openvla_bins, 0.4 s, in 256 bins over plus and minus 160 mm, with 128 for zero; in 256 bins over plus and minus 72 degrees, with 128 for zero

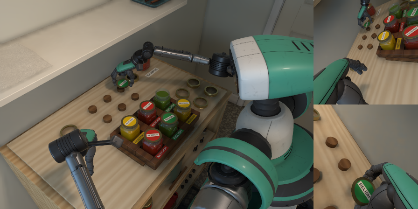R -164 -105 1182, -10 72 69, -99 -15 1, 59, tips 15 10 124, 24 85 126, 6 83 125, -10 40 64, -21 39 58. L -198 157 728, -4 72 69, 15 69 -71, 90, tips 15 6 124, 24 -99 126, 6 -99 126, -10 -40 66, -22 -39 59. Base. Camera 812, 4 -72 -69

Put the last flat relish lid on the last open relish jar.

179 125 83 128 128 128 155 128 128 129 128 128 128 128 128 128 128 128 128 128 128 128 128 128 128 128 128 128 238 128 128 128 128 128 128 128 128 128 128 128 128 128 128 128 128 128 128
